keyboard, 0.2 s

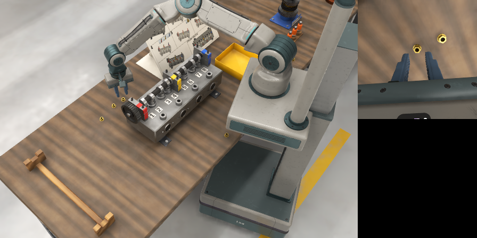R -252 1265 1109, 0 100 0, -91 0 -41, 28. Base. Camera 1312, 0 80 61, 100 0 0

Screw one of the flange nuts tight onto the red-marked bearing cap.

> q2
